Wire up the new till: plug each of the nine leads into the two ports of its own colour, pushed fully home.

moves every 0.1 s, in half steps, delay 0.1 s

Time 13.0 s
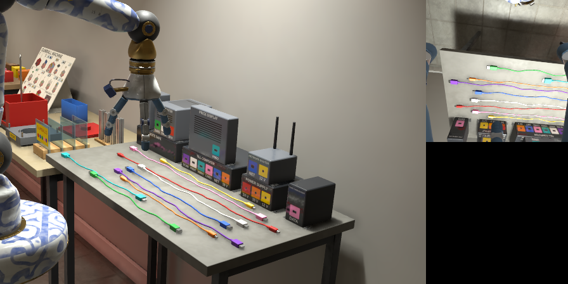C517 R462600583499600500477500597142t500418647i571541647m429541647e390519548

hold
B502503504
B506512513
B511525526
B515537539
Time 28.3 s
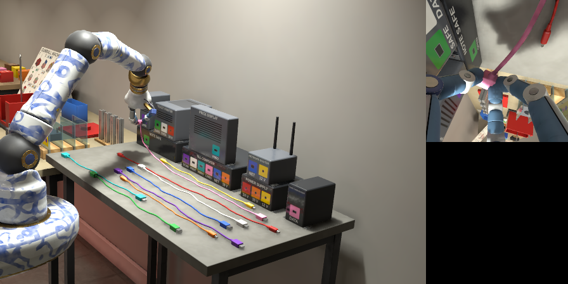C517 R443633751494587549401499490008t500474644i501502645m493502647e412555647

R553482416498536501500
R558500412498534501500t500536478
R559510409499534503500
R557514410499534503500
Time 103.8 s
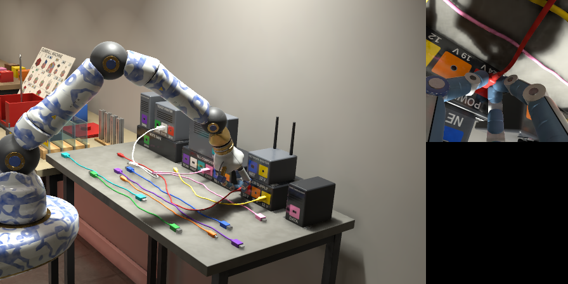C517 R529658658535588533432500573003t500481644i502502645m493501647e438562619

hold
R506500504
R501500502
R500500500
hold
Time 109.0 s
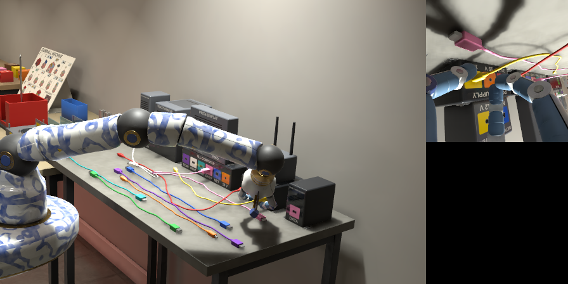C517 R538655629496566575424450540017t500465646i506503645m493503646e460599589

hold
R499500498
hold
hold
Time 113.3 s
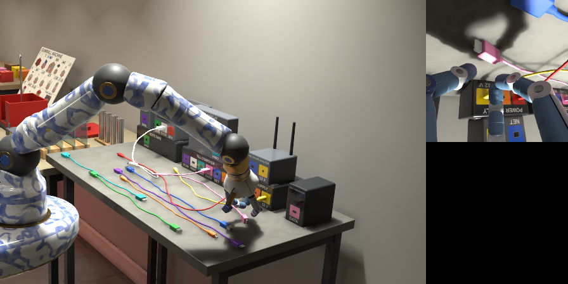C517 R532657622525580554446465577017t500465646i506503645m493503646e443568590

R501500502490534495500
R502500499490534497500
R501500502490534497500
R501500502490536497500
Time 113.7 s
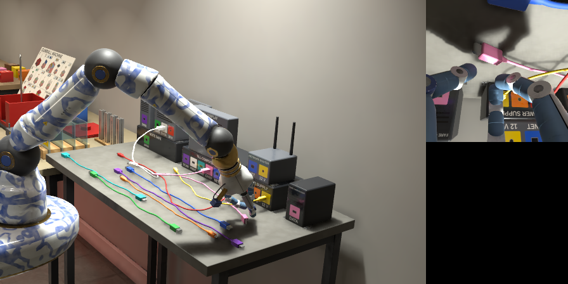C517 R533658622540583540467472590017t500465646i506503645m493503646e437562597

R501500502489536500500
R503502501489534500500
R503502503489534500500
R501502502490536501500
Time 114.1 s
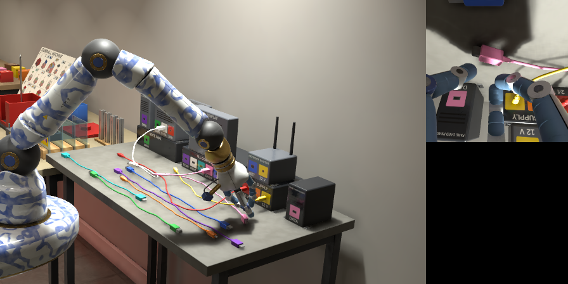C517 R533658622548585521492480598017t500465646i506503645m493503646e435558607

R501504502490536501500
R501504502490534501500
R501504502489534504500
R503504501489536504500
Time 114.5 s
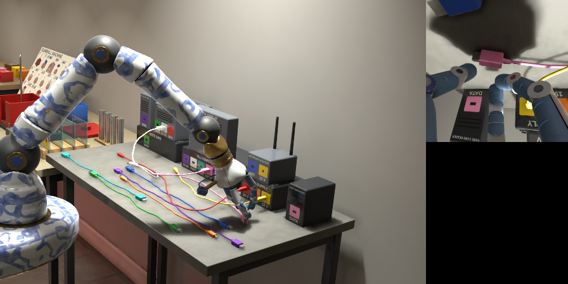C517 R533659621550587502518487598017t500465646i506503645m493503646e433559623

R503506503489536504500e498530592
R503506501491536505500
R501504502491536505500
R501504502491532505500
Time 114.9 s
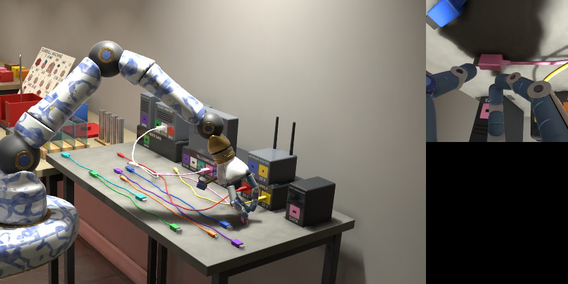C517 R534659621545588483544495590017t500465646i506503645m493503646e433566640

R501504502491526505500
R502502499495520504500
R503500501496514501500
hold
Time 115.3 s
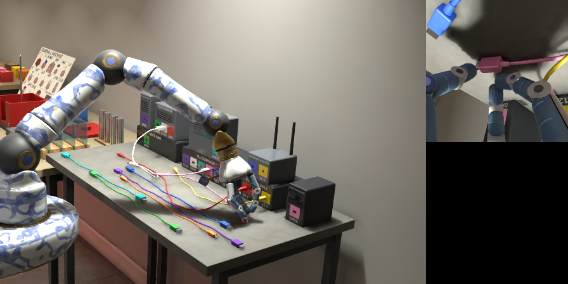C517 R534659621540588473557500582017t500465646i506503645m493503646e434572648

hold
hold
R500500500503508501500
R500500500506522500500
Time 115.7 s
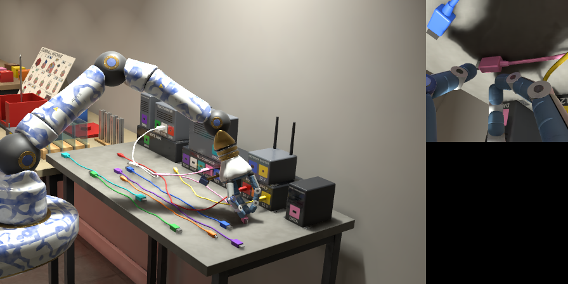C517 R534660622539588472559500580017t500465646i506503645m493503646e435573649

R502498499510530499500
R502498499512532498500e508520512
R502498499512532498500
R501498502511534496500
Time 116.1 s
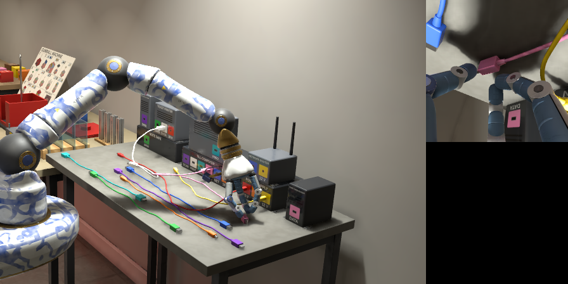C517 R534659622533590471576493564017t500465646i506503645m493503646e437577651

R500500500511534496500
R503500501509532495500
R502504499507528495500
R500508500507520495500
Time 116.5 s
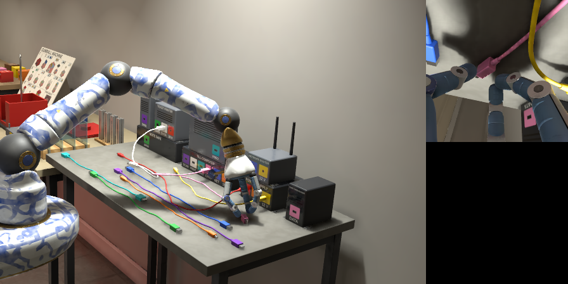C517 R534660622529591469589486543017t500465646i506503645m493503646e438580652

R501510497506514498500
R500510500504510499500
R500510500
R500508500
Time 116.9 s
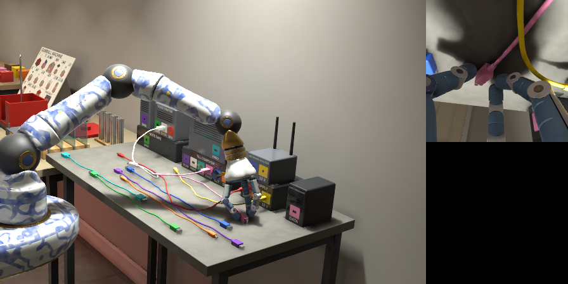C517 R534662622528591470592483536017t500465646i506503645m493503646e439581652

R500508500
R500508500
R500508500t500499501
R500500500t500499501
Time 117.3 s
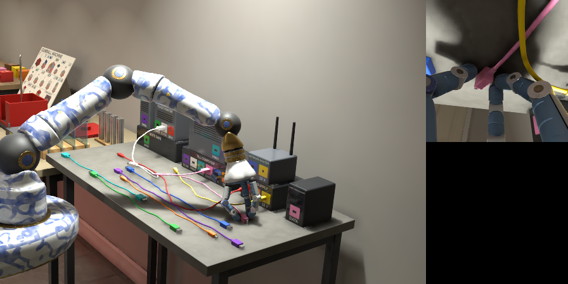C517 R534663622528591470592483536017t500466646i506503645m493503646e439582652

Rt500499502
Rt500498502
Rt500498501
hold
Rt500497499
Rt500503499i501501501m500501501
Rt500506500i498500502m503500501
R501504502t500504501
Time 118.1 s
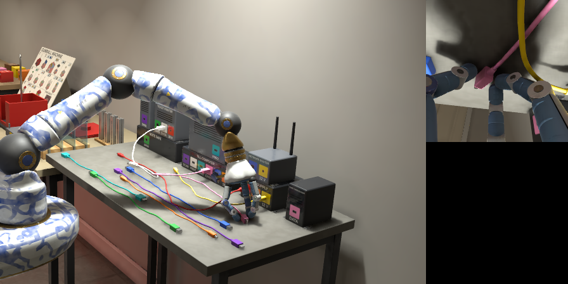C517 R534663622528591470592484536017t500466646i506503646m492503646e439582652

R501504502t500504500m504499500
R501506502t500505500i497499499
Rt500505500
Rt500504500
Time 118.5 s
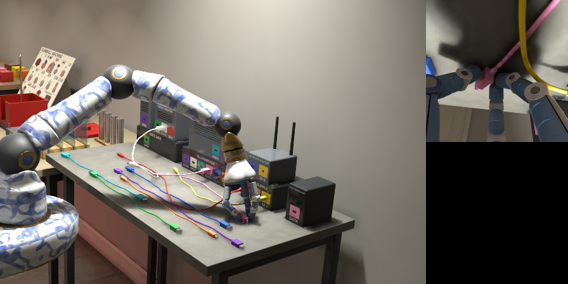C517 R534663622528591470592484536012t500472646i506503648m493503648e439582652

Rt500504500
Rt500504500
Rt500504501
Rt500502499i494497496m507497496
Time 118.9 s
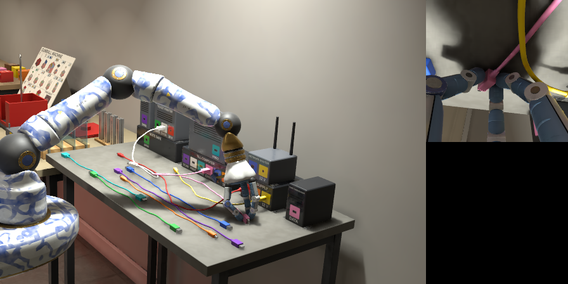C517 R534663622528591470592484536009t500476646i506503648m493503648e439582653

Rt500511495i481490487m519490487
Rt500521489i471484476m529484476
R502498499t500525487i467482470m533482470
R501492497500498500500i468483471
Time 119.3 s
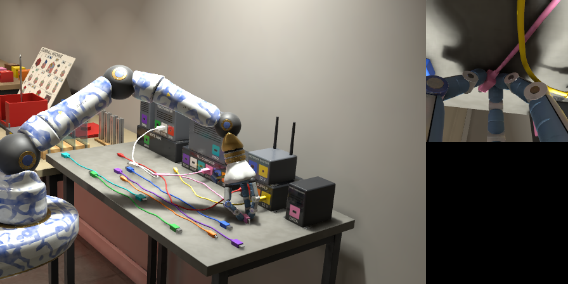C517 R534664622528591470592484536005t500478645i505501646m495501647e439582652

R501490496498488505500t500519490i472486477m528486477
R501492496496480512500t500516492i476488481m525488481
R502494493495474515500
R503496490495470515500
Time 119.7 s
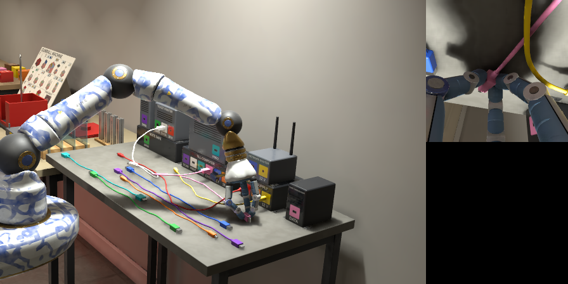C517 R534662621526592471588490546005t500478645i505501646m495501647e441581650

R502498493493470517500
R504500492491470518500
R501502491491470516500
R501502491490470514500
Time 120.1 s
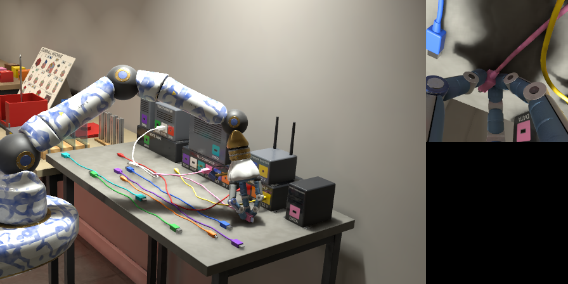C517 R535662620521593471578502563005t500478645i505501646m495501647e443581646

R501500491490470514500
R502502493488470515500
R502500493486470515500
R501500491486470514500
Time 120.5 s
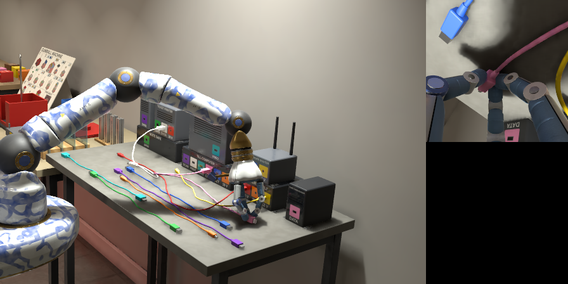C517 R535662618517593467558517580005t500478645i505501646m495501647e446583644

R501502491486472514500
R499502492483472512500
R499502492483470512500
R500502494482470510500e497510516
